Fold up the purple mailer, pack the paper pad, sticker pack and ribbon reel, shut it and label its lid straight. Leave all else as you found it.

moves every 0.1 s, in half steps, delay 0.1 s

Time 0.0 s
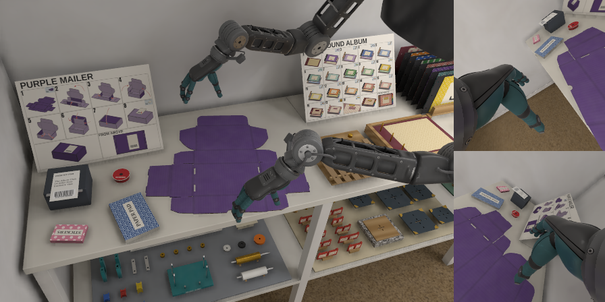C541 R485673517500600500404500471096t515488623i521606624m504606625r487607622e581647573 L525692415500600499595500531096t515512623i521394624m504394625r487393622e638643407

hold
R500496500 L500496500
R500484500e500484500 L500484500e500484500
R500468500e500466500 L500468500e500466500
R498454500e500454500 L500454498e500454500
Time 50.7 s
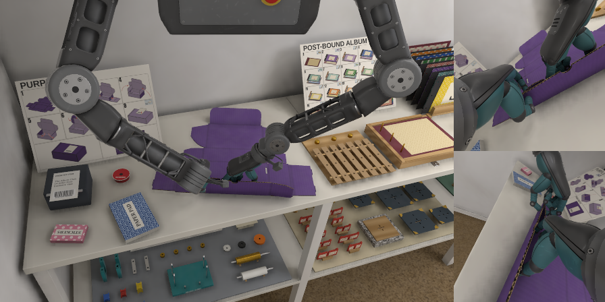C541 R517722460502600500400502501055t515502624i516601624m506544574r490540566e609617462 L488715457501598518500518402000t517463605i519443606m506455563r490458557e422608422

R540482501i500489501 Lt500504500i499495500r500501502
R522500499t500493500i500497500 Lt500505500i499494500
R502518502500502502500t499485500i500501500 L496504502500498502500t499513501i498487501m500501503r500500502
R498522500t499484500 L494504502502496502500t498523505i497476505m500501506r500500504
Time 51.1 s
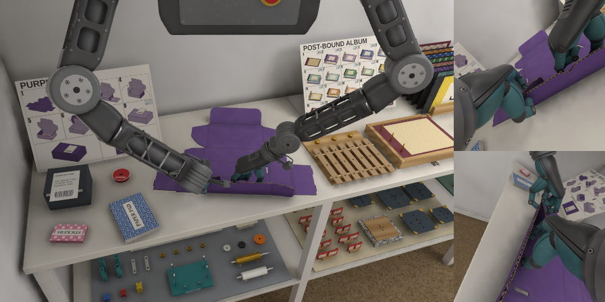C541 R523721461500600500400500503035t516516625i515588625m506544574r490540566e615613461 L488715457501598518500518402005t517467604i518439606m506455562r490460559e422609422

R502520498 L494504502502494500500t497522506i496475506m500503508r500500505
R506522500t501492500 L492504503502492500500t499512504i498488504m500500511r500500505
R510524501t501493500 L492506505502492500500t500502502i500500501m500499510
Rt501493500 L492508505502492500500m500499511
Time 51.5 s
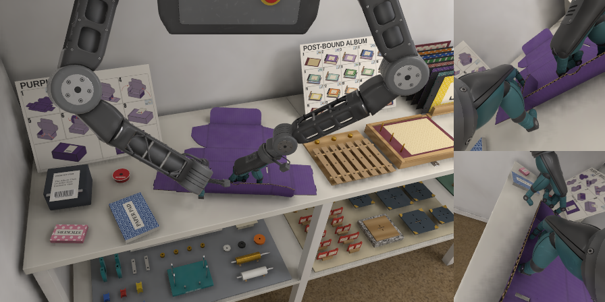C541 R521722460500600500400500503046t514506624i515590625m506544574r490540566e613614461 L486714458499598519505519402037t515489610i515416612m506457568r490460565e423608421

Rt502493500i500501500 L492510505502492500500m500499511
R516524501i500502500 L494504506502492500500m500499503
Rt502492500 L494502504502492500500m500499500
L494502504502492500500m500500497
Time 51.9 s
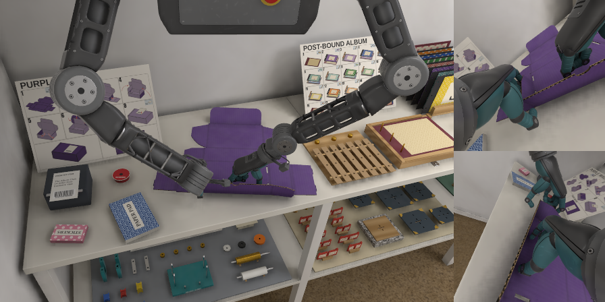C541 R521722460500600500400500503046t514505624i515589625m506544574r490540566e613614461 L485716459498598520510520403035t515488611i515419612m506456578r490460566e424609422

L494502504502492500500
Rt503491500i500503500 L492500503502492500500
L492500499502492500500m500500499
Rt503490500 L492498493
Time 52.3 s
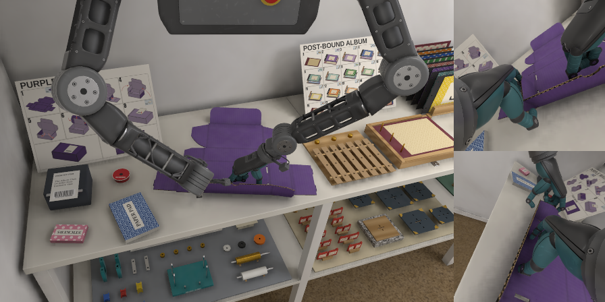C541 R520722461500600500400500503046t514505624i515590626m506544574r490540566e613614461 L483716460497598522516522404035t515488611i515419612m506456575r490460566e426609422

L496498494
Rt502489500 L498498496500498500500
Rt502490499
hold
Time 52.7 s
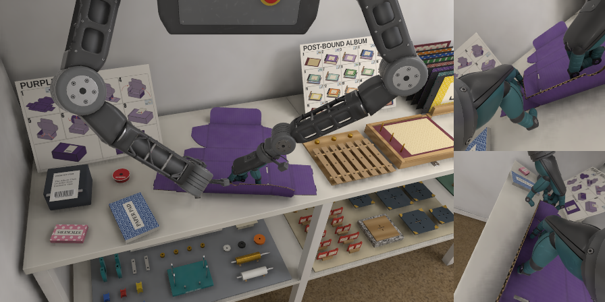C541 R520722461501600500400501503049t515504625i515592625m506544574r490540566e612615461 L482716459496597522518522404035t515488611i515419612m506456575r490460566e425609421

Ri500499500
Rt503490498
Ri500498500 L504500500
L506500500
hold
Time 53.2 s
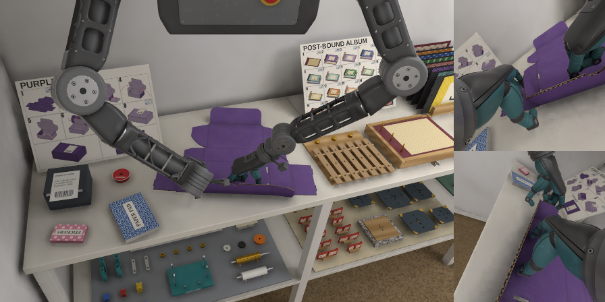C541 R520722461500600500400500503050t515503624i515592625m506544574r490540566e612615461 L482716459496597522518522404035t515488611i515419612m506456575r490460566e426609421

Ri499497500
hold
hold
Ri500497500 L520502499500498500500
L532502500500496500500
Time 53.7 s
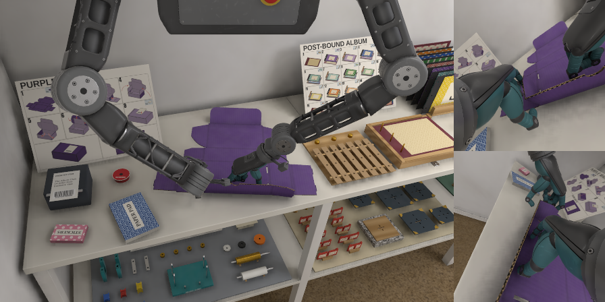C541 R520722461500600500400500503050t515503624i515591625m506544574r490540566e612615461 L482716459496597522518522404035t515488611i515419612m506456575r490460566e426609421

Rt503492500i500497501 L528500502
Rt502494499 L510500501
Rt502495500
Rt503497499
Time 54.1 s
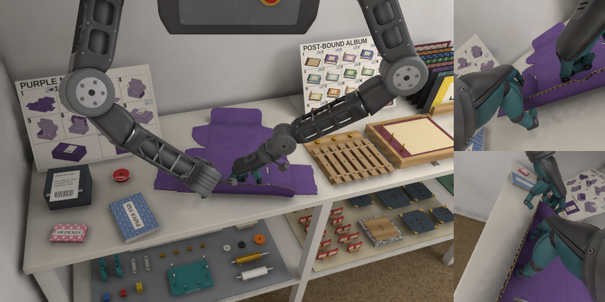C541 R520722461499600500400499503051t515500624i514590626m506544574r490540566e613615461 L486716459496597522520522405035t515488611i515419612m506456574r490460566e430610421

Ri501498500
Rt503498499 L504500500t501495496i501506496
Rt503499500 L514504505500502500500t502488495i502512496
Rt503501501 L525506512500506500500i502511497
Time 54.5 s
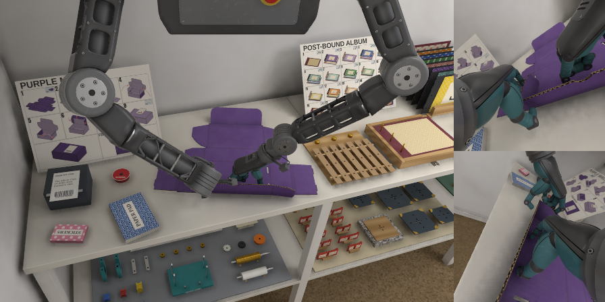C541 R520722461499600500400499503052t515501623i515591625m506544574r490540566e613615461 L487716459496597522520522405031t516485609i516422610m506456574r490460566e430610421

Rt504502501 L529504510500510500500t501490498i501510499
Rt503502501i501496501 L528500504500512500500t500501500i501512500
Rt503502500 L526498498500514500500i500501499
Rt503503500i501495501 L522496494496516500500t501499499i500501498m500501498r500500498
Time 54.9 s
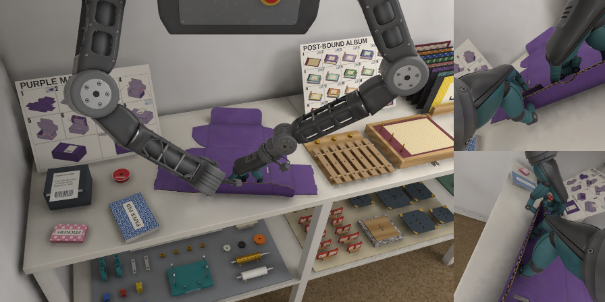C541 R521722461500600500400500503050t516503624i515593625m506544574r490540566e613614461 L493716460498598522511522403018t516479607i518437608m506456574r490460566e431611422

L515496489494516500500t501493498i501502497m500500497r500500497
Rt503502501i501493501 L509496489494516500500t501490497i501506497
L507498490496512500500m500500497r500500497
Rt503502501i501492501 L505498492498508500500t502490497i501508498m500500497r500500497
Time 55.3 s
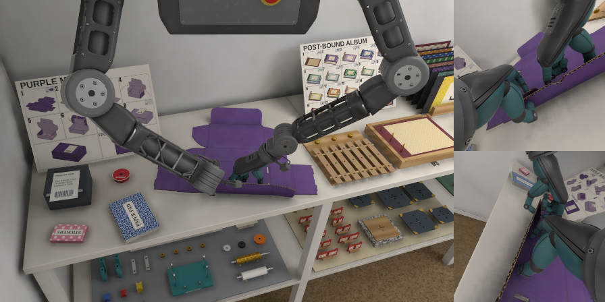C541 R521722461500600500400500503050t516503624i515592625m506544574r490540566e613614461 L495716458500598518501518402010t516473605i519440604m506456571r490460562e429611422

L504498494498506500500t502491498i501507499m500500497
Rt503504501 L502498496t502491498i501507499m500500497r500499497
Ri501493500 L502498498500502500500t502491497i501505499m500500497
Ri500493500 Lt502490496i501505499m500500497r500499497
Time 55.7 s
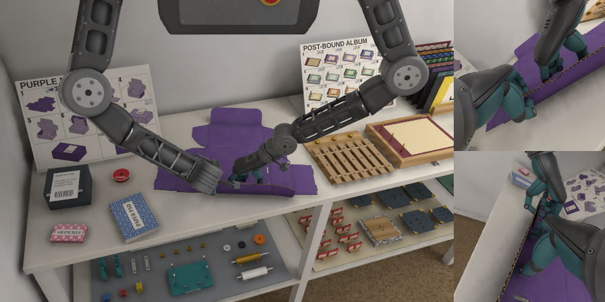C541 R521722461500600500400500503051t516502624i515592626m506544574r490540566e613614461 L495716457500598517497517402002t517468606i520447604m506455569r490459559e428611422

Rt503505501 L504498502t501491496i500504500m500500497
Ri501493500 L504500502500500500500t501492496m500500497r500499498
Rt503506501 Lt501494496i500503499m500500497
L502502502t501497497i500502499r500499499
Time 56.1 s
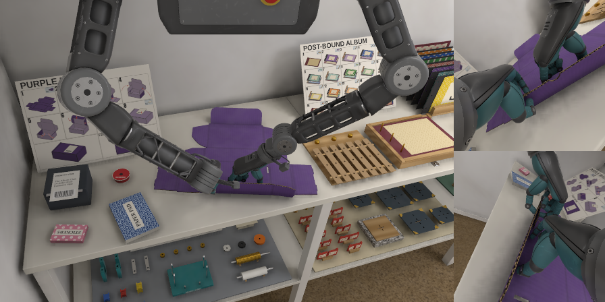C541 R521722461500600500400500503050t516502624i515591625m506544574r490540566e613614461 L495715457500598518497518402002t517466607i519446606m506454566r490458556e428610422

Rt503506501i501493501 Lt501499498i500501500m500501498
Rt503506501 Lt501500500i500501500m500501499
Ri500493501 L500502504502494500500t500500499m500501500
Rt503507501 L497502510504488500500t500501500i500499500m500500501
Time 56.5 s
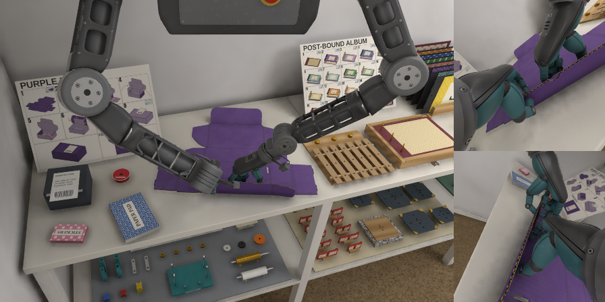C541 R521722461500600500400500503050t516502624i515590625m506544574r490540566e613614461 L495715457500598518498518402002t517467607i519446606m506454565r490457556e428610422

L491494511506482500500t500503500i500496500
L485484511508478501500t500504500i499494500
Ri501493501 L484470505506482500500t498514499i497480500m500502504r500502504
R514518503 L486460499502490500500t499517499i497478500m500501503r500501505
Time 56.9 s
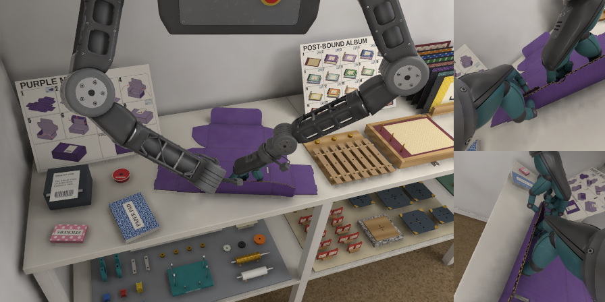C541 R521722461500600500400500503049t516503624i515591625m506544574r490540566e613614461 L493713459498598522510522403010t517472607i519440606m506454566r490457556e430610421

R521490519500498500500 L488468501496508502500t498515498i497480500m500502506r500501505
R525460542 L489482509492526503500t500504500i499494501m500501505r500501506
R515456575502496502500t499498500i500499500 L491488515490536501500t500498499i500502501r500501505
R506480593500494502500t497495500i499505500 L489490513488540501500m500500502
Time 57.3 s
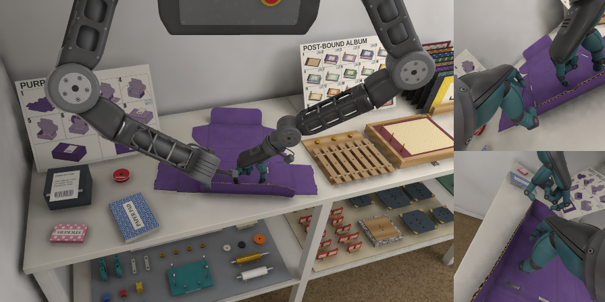C541 R525716469501600500400501502040t518509625i516584626m506544574r490540566e619612469 L491707460499599517497517402031t516484607i516421607m506456573r490460564e420606420

R501508600i500506499 L489492513488540501500m500500501
R502522586500496500500t498497499i500505499 L493492516488538501500r500500501
R501530548t499498499 L493492514488538501500
R501530518 L491492517488538501500
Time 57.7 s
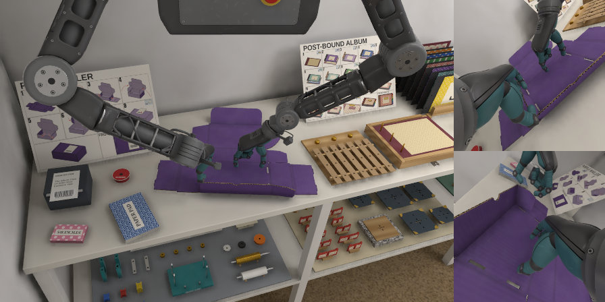C541 R525719485500600500400500499048t516504625i515590625m506544574r490540566e619613483 L489705463501600509472509404028t516482606i516423607m506456574r490460566e411604423

R498524500 L489492521490538501500
R500520498 L488494527492538501500
R502516500 L483498543494538500500
R504520500 L478502557498538498500
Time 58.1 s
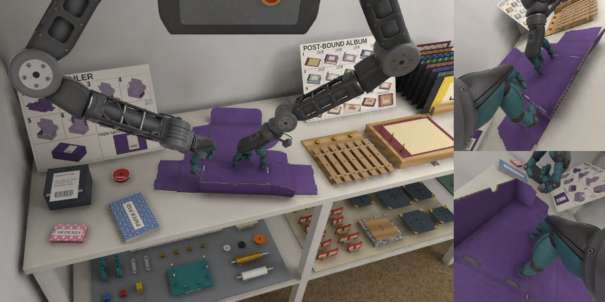C541 R524722486500600500400500499050t515501624i515589625m506544574r490540566e616615486 L487704469501600501444502417028t516482606i516423607m506456574r490460566e400603432

R504522500t500502501 L475504568500540498500
Rt500503501 L477506575502540496500
Rt500504501i500503501 L475508578502540496500
L475508574502540496500
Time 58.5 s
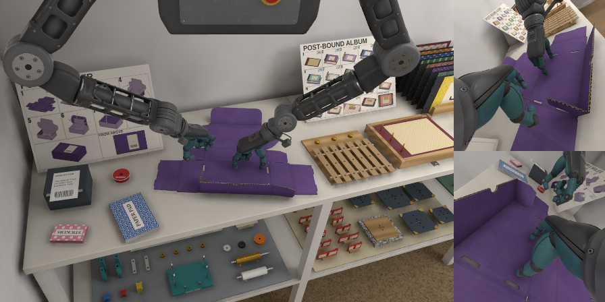C541 R524722486500600500400500499051t515500624i515588625m506544574r490540566e616615486 L482705484503600502422504437028t516482606i516423607m506456574r490460566e390604450

Rt500505501i500505501 L473506576502538496500
Rt500506501 L471508576500538496500
Ri500506499 L469518574500538498500e482488621
L467532570502534498500e496490614
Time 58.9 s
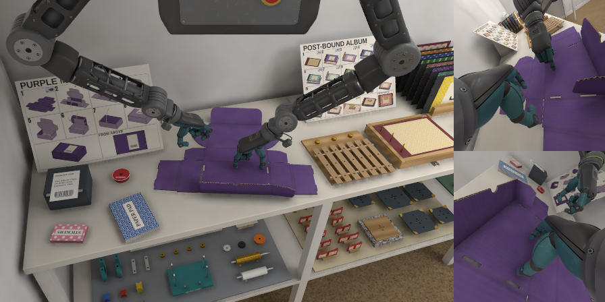C541 R524722486499600500400499498050t515501625i515589626m506544574r490540566e616615486 L478707500506600503408507462028t516482606i516423607m506456574r490460566e384603475

Rt499506500 L467562548502524498500e515508581
Rt500506500 L468586528500512498500
Rt499507500i499506499 L480576505
L490546501
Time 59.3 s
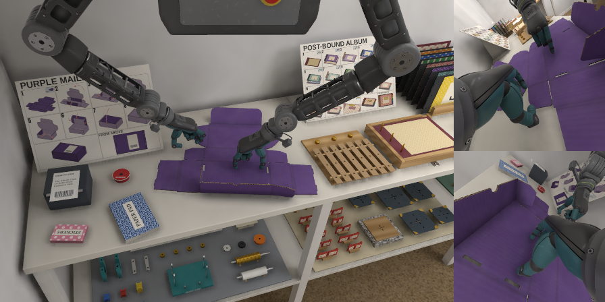C541 R525722486500600500400500498050t515502624i515590625m506544574r490540566e616615486 L473720507508600502404508473028t516482606i516423607m506456574r490460566e387605485

Ri500506499 L496528500
L498524500
R502522502t500507501 L498516500
hold
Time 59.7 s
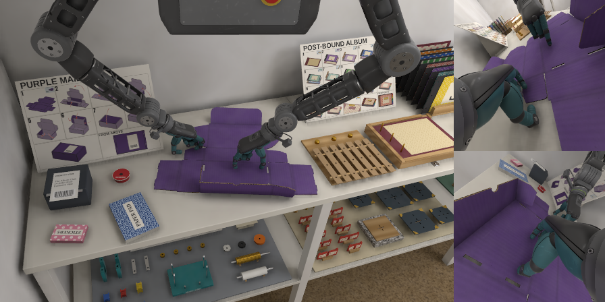C541 R525722486500600500400500498050t515502624i515590625m506544574r490540566e616615486 L472726507508600502404508473027t516482606i516423607m506456574r490460566e391609486

Rt500507501i500506500
L498508500t500501501
hold
Rt500508501 L508506499t500502501
L520504497
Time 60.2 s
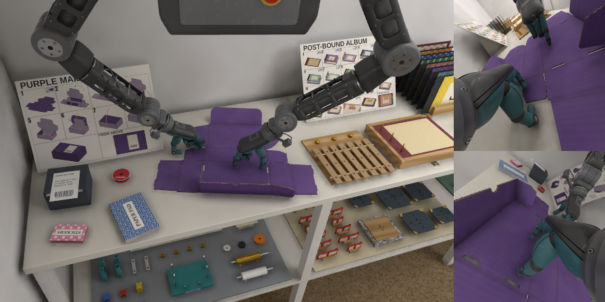C541 R525722486500600500400500498050t515502624i515590625m506544574r490540566e616615486 L472726507507600502404507473027t516482606i516423607m506456574r490460566e391609486

L524502496
L520504495
Rt500508500i500507499 L508504497
Lt502499500
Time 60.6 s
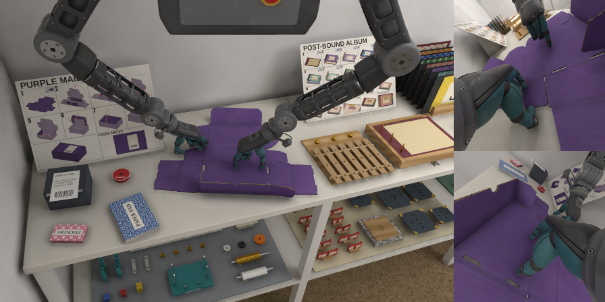C541 R525722486500600500400500498050t515502625i515590626m506544574r490540566e617615486 L475726507507600502404507473029t515484607i516423607m506456574r490460566e393610486

Rt500509500 L506498494
L507490492t503498499
Ri499507500 L507484492500500498500
Ri499507500 L509478493
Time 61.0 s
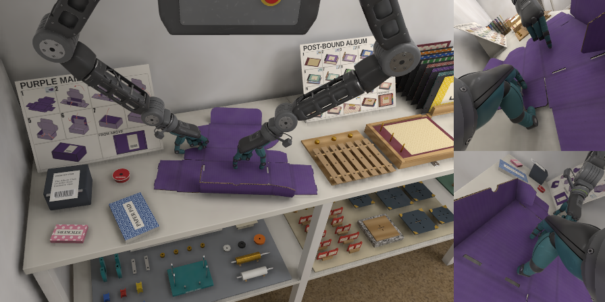C541 R525722486500600500400500498050t515502624i515591625m506544574r490540566e617615486 L476725506507600502404507473030t515484608i516423607m506456574r490460566e392610486

L512472495t503497498
Rt500509501 L518466497
L526460496
L536458496t503497498
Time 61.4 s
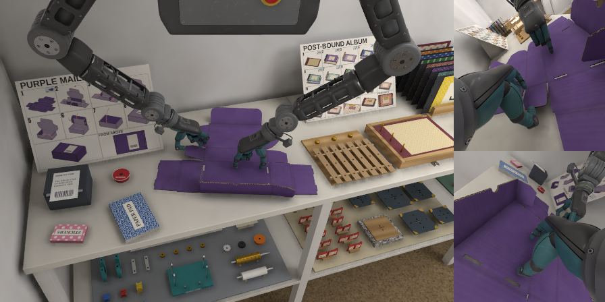C541 R525722486499600500400499498049t515502624i515590626m506544574r490540566e617615486 L476719506507600502404507473029t515484607i516423607m506456574r490460566e390608486

L548460495t503496498
Ri500509498 L557466494
Rt501511501 L565476494
L567490495
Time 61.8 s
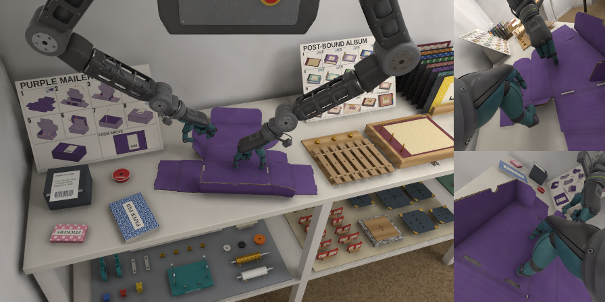C541 R524722486500600500400500498055t516500624i515596625m506544574r490540566e616615486 L486710506507600502404507473025t516480605i516423607m506456574r490460566e390607487

Ri500498500 L562510496
Ri500495501 L554524496t502503501
Rt501512500i500493501 L546526497
Ri500491501 L540530499t500502501
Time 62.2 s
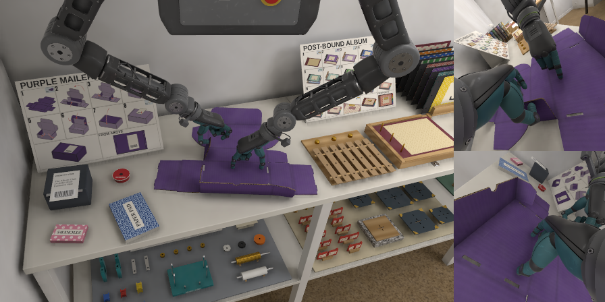C541 R524722486502600500400502499054t516501624i515598624m506544574r490540566e616615486 L497712505507600502404508473025t518480605i516423607m506456574r490460566e396613487

Ri501490501 L530536500t499502501
Ri501489501 L522540499
Rt501514501i501488502 L514540499t498502500
Ri501487502 L510536501t498501500
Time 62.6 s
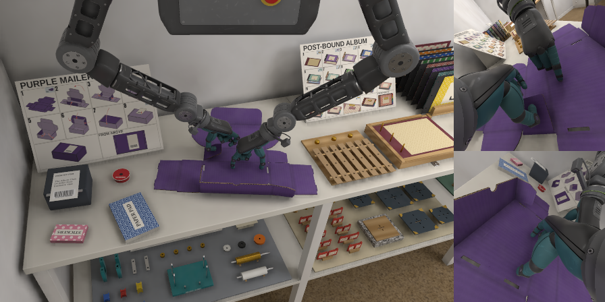C541 R524722486501600500400501499055t516500624i515596624m506544574r490540566e616615486 L503721505508600502404508473028t518482606i516423607m506456574r490460566e406619486

Rt501516501i501486502 L504524500
Ri501486501
Rt500517501i501485501
Rt500518501i501485501
Rt500519501i501485501 L498502500
Ri501485501 L496484500
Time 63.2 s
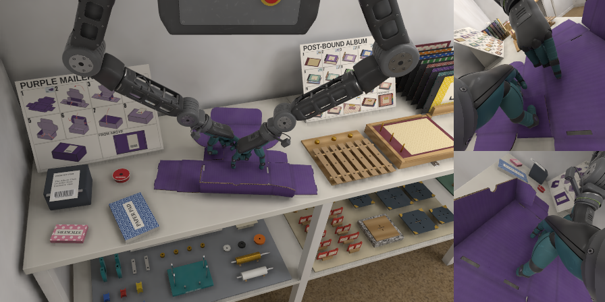C541 R524722486500600500400500499054t516500624i515593625m506544574r490540566e616615486 L504723505508600502404508473028t516483606i516423607m506456574r490460566e408620486

Rt500520500i501485501 L494460500
Ri501485501 L484440499
Rt500520500 L472432500
Ri501485501 L446430500
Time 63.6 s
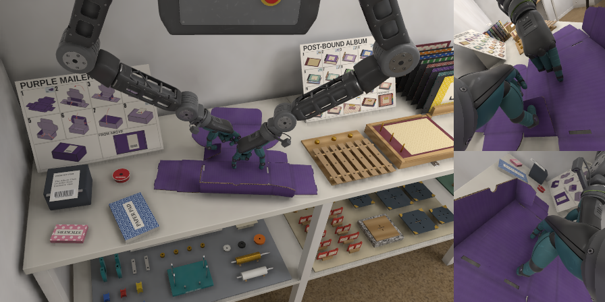C541 R524722486500600500400500499051t516502624i514592625m506544574r490540566e616615486 L502714505508600502404508473028t516483606i516423607m506456574r490460566e400616487

Ri502485501 L424436499
Rt501519500 L413466478498504500500
L415496454500508500500
L416514438500508500500
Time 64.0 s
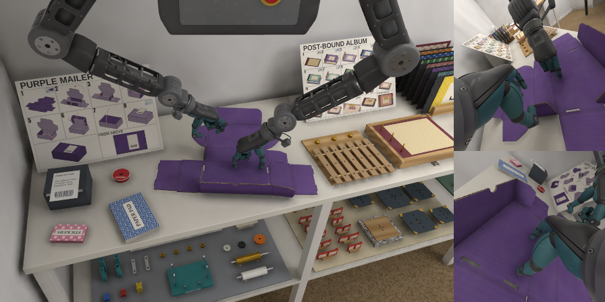C541 R524722486500600500400500499049t516503624i515590626m506544574r490540566e616615486 L487704503508600502404508475028t516483606i516423607m506456574r490460566e386604484

Ri501487500 L416516434500508500500
L416516438500508500500
Ri502488500 L416518438500508500500
L418522440500508500500
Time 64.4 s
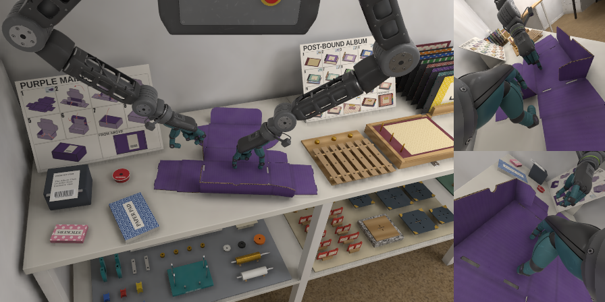C541 R524722486500600500400500499048t516503624i515589626m506544574r490540566e616615486 L472707491508600502402508480028t516483606i516423607m506456574r490460566e380598477

Rt501518500 L422528443500506500500
R508522499500500500500i501489501 L432550461500504500500
Rt501517500i501490501 L449574479
Rt502517500 L474566496500502500500
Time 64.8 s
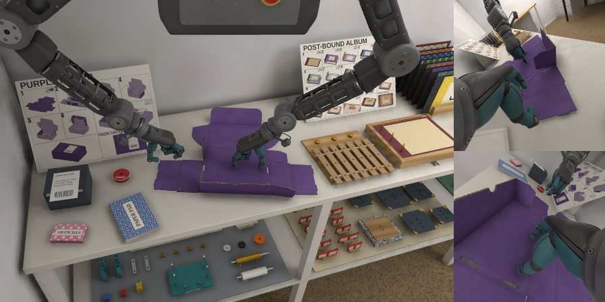C541 R524722486500600500400500499048t516503624i515589626m506544574r490540566e616615486 L454716480508600502402508485028t516483606i516423607m506456574r490460566e378596468

Ri501490500 L490544497
Ri501490500 L496530502
Rt502516500 L500526500
L500516500
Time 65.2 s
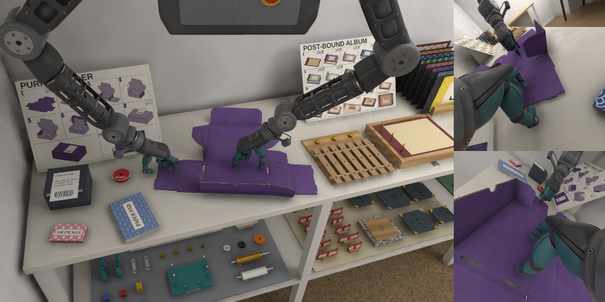C541 R524722486500600500400500499047t516504624i515589626m506544574r490540566e616615486 L452725479508600502401508485028t516483606i516423607m506456574r490460566e382600469

Rt503515500i501491500
hold
Ri500492501
Rt503515500i500492501 Lt501500500
L508504501
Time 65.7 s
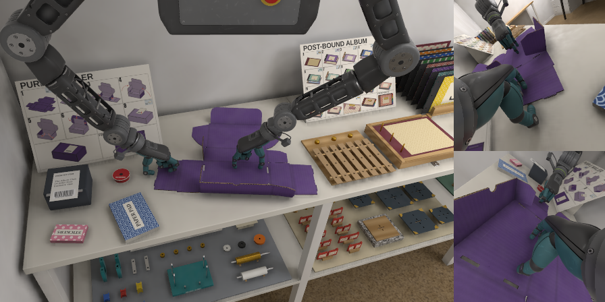C541 R524722486500600500400500499048t516504624i515589625m506544574r490540566e616615486 L452726479507600501401507485028t516482606i516423607m506456574r490460566e382601469

Rt503514500 L518502501
Ri500493500 L524502502
L518502499
Rt503513500i500493500 L512502501
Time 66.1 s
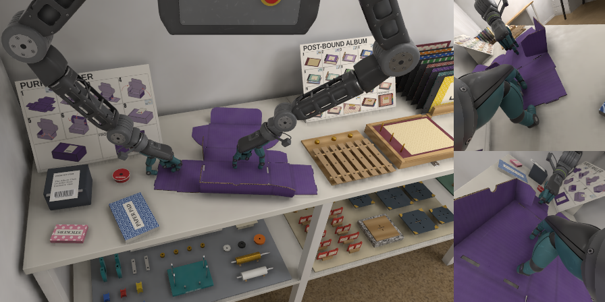C541 R524722486500600500400500498048t516503624i515589625m506544574r490540566e616615486 L455726479507600501401507485028t516483606i516423607m506456574r490460566e383602469

hold
Ri500495501 L510496499
L508490497t500499500
L508482497
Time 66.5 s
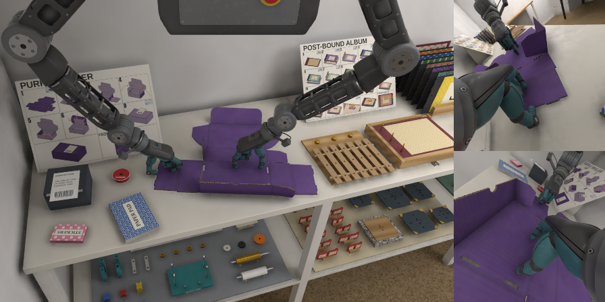C541 R524722486500600500400500498048t516504624i515589626m506544574r490540566e616615486 L455725479507600502401507485029t516484607i516423607m506456574r490460566e383602469

Ri500495501 L510476497
L514472499t501498499
Rt503513501i500496500 L518466497t502497499
Rt503512501 L526460498t502497498
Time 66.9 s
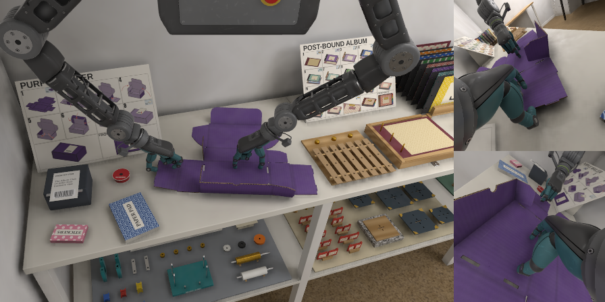C541 R524722486499600500400499498047t516504624i515589626m506544574r490540566e616615487 L456721479507600502401507485030t515485608i516423607m506456574r490460566e381600469

Ri500497500 L536456496t502496498
L548458497
Ri500498500 L556464496t501496498
Ri500499500 L546478497t502496498
